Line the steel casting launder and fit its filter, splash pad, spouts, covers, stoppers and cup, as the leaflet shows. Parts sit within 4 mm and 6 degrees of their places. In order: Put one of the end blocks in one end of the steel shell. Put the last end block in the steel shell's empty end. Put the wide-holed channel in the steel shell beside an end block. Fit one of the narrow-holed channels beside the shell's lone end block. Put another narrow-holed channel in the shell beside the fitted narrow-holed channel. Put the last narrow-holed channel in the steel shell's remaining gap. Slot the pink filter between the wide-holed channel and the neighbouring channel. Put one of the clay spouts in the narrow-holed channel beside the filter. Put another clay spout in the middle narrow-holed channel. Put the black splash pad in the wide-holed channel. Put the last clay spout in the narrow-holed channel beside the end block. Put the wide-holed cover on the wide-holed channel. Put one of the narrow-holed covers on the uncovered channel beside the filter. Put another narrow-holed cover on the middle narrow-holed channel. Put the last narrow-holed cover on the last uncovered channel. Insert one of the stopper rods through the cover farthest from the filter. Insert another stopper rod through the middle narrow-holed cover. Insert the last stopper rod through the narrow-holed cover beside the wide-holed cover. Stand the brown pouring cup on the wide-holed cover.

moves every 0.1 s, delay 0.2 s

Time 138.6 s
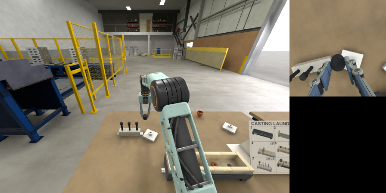C527 R502614399499600504600501502035e519525312

R524500461
R524500461
R524500461499501500500
R524500462
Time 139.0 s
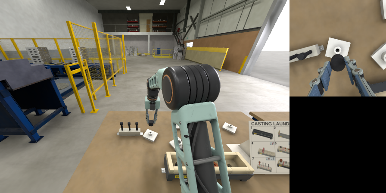C527 R513614382499600504600501502035e525514297

R523500462
R523499462
R524499461
R524500462
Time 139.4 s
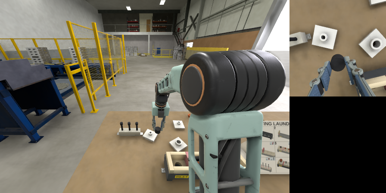C527 R523614368499600504600501501035e530507283

R524500462
R524500462
R524500461
R524501462
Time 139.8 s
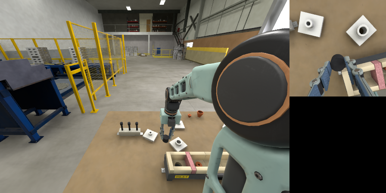C527 R534614349499600504600501501035e535504268

R524501462
R520510468
R513524478
R507534489
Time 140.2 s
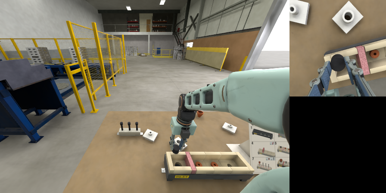C527 R545615332499600504600501501035e538503252

R503533496
R501526499
R500518500
R500510500
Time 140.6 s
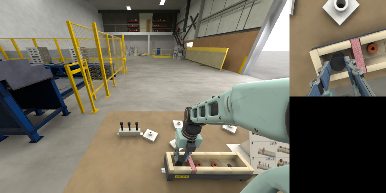C527 R549625326499600503600501501035e538503256

hold
hold
hold
hold
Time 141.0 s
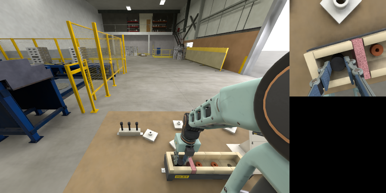C527 R549632326499600503600500501035e538503260

R500500500
R500502500
R500504500
R500505500
R500505499
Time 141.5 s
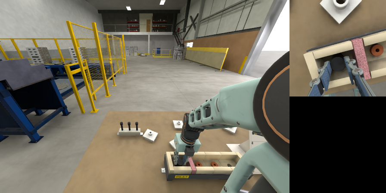C527 R549633326499600503600500501035e538503260

R500505499
R500505500
R500505500
R500505500
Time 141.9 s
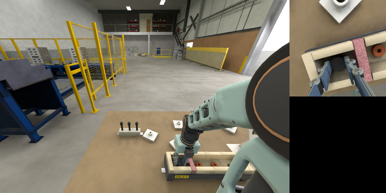C527 R549635326499600503600501501035e538503262

R500504500
R500505500
R500505500
R500505500
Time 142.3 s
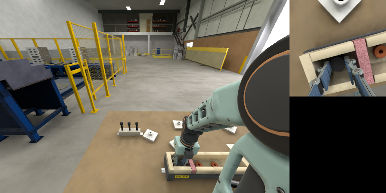C527 R549637326499600503600501501035e538503264

R500505500
R500504500
R500502500
R500500500
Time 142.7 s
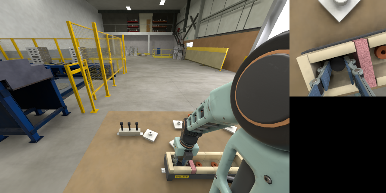C527 R549639326499600503600501501035e537503267

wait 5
R500500500500500500510
R500500500500500500507
hold
hold
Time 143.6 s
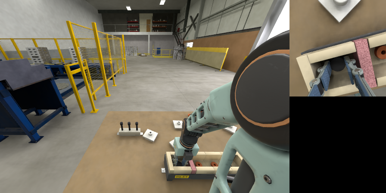C527 R549639326499600503600501501038e537503267

hold
hold
R500489500
R500477500
R499466500
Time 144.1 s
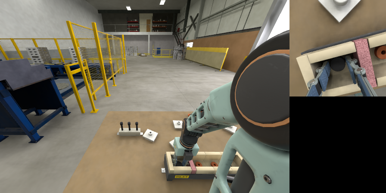C527 R549639326499600503600501501043e537503267

R499463499
R500468500
R500479500
R500490501
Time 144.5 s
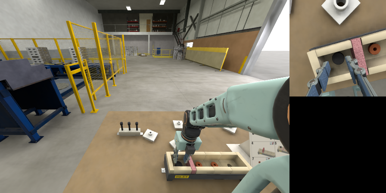C527 R549626326500600504600500501043e538503254

R500497500
hold
hold
hold
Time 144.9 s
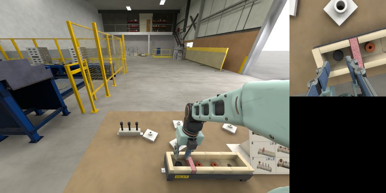C527 R549621326500600503600500501043e539503250

hold
Re506500499
hold
Re506500499
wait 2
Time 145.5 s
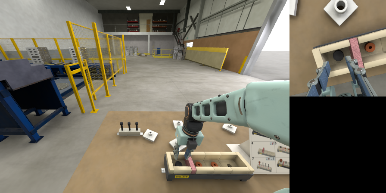C527 R549621326500600503600500501043e540503250

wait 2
B501499500
B504493500
B508485500
B513477500
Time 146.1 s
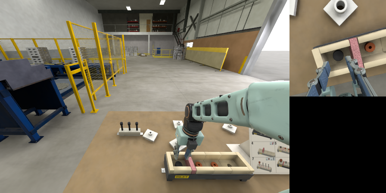C527 R549621326500600503600500501043e541503250

B516472500
B517470500
B516471499
B514476499
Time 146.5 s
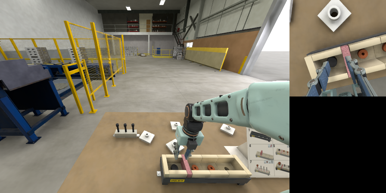C527 R549621326500600503600500501043e541503250

B511482500
B506490500
hold
hold
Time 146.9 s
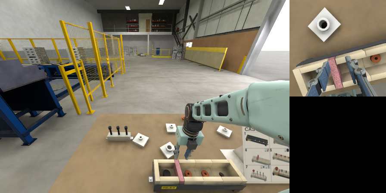C527 R549621326499600503600501501043e541503250

hold
hold
hold
R503492506500500500515
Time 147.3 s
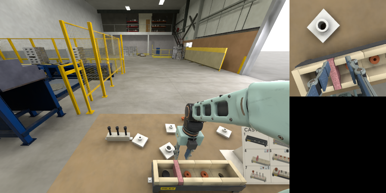C527 R549621326500600503600500501043e541503250

R507484515
R513487529501501500500
R518494542502501500500
R521500549503502500500
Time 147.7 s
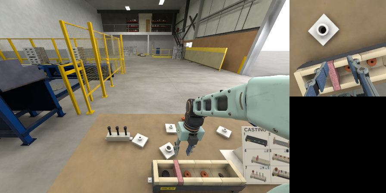C527 R551616331500600504600500501056e541503251

R522504550503502499500
R523507550504502499500
R522509549504502499500
R522509548504502500500
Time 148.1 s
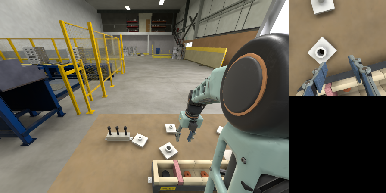C527 R558616349500600506600500498058e536504271

R521509549504502500500
R522509550504502499500
R522509549504501499500
R522509550505502499500
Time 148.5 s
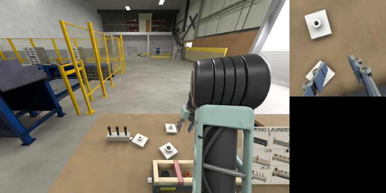C527 R569621372500599511600501495058e535510291

R522509549505502499500
R521509548504502499500
R521509549504502500500
R522510550504502499500
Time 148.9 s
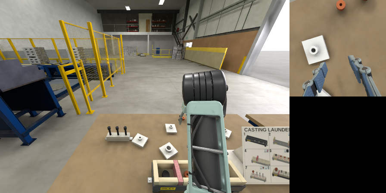C527 R578625394501599515600500493058e539521309

R522510549504502499500
R520512549505502499500
R521514549
R519518544504501500500
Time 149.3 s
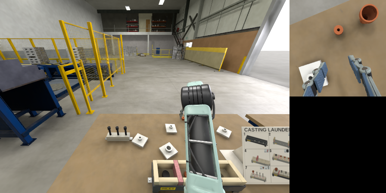C527 R587629415502598519599500490058e546536324

R517522538
R511522526503501499500
R506518514
R502508505
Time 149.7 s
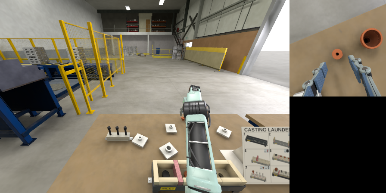C527 R594636431502597522599500489058e557559336

hold
hold
hold
R499509502
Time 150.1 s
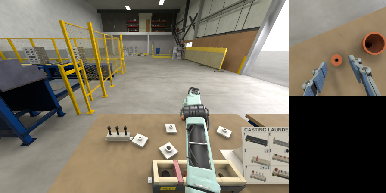C527 R595641435503597524599500488058e558564338

R498517504500500501488
R498519505
R500514504
R500508502
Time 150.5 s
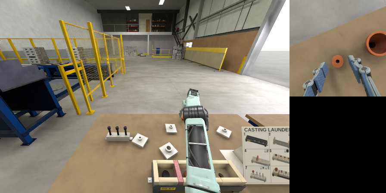C527 R595646436502597524599500488052e559567338

hold
hold
R500500500500500500475
R500500500
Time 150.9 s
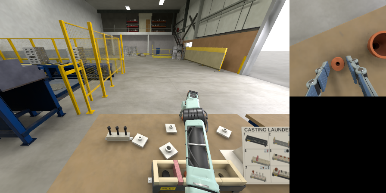C527 R595649436502597524599501488046e559570339

R500500500
hold
hold
hold
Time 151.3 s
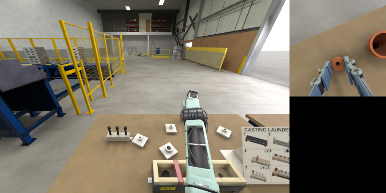C527 R595649436502597524599501488033e559570339

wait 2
R500488500
R500475500
R499460498
R499454495
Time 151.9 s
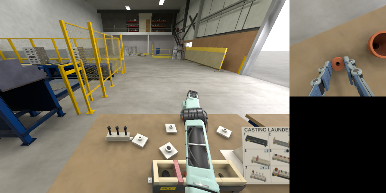C527 R595647436502597524599501488032e559570339

R499447492
R499449487
R501460478e487459485
R503472467500499500500e481448478
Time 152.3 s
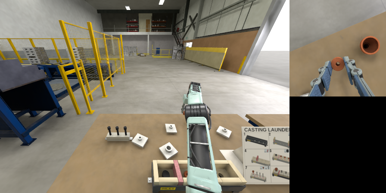C527 R595628435503597524599500488032e559562336

R505484456
R504493449499498500500
R502499446
R502501446498498500500
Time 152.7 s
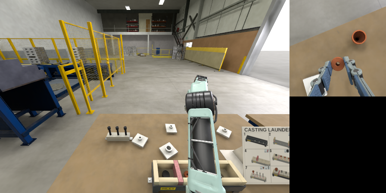C527 R596615422502597525599501489032e553541327

R502501445
R502501446499499500500
R502501446499498500500
R502500447
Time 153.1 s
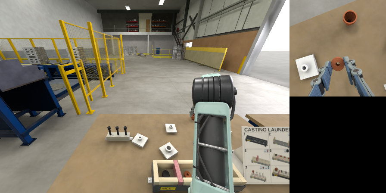C527 R597614399502597525600500492032e548523311

R503500447499498501500
R503500446
R503500447499499501500
R502500448498498500500
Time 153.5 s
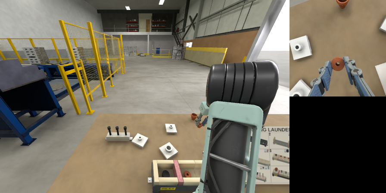C527 R598614375501597525600500495032e547512294

R502501448498498500500
R502501447499498500500
R503500446
R502500447499498501500
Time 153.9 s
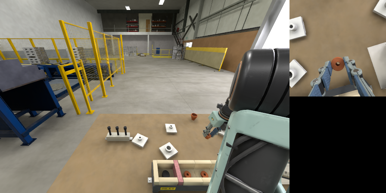C527 R599615352501597525600500497032e546506278

R502503448
R502508450499498500500
R502519456
R502530466
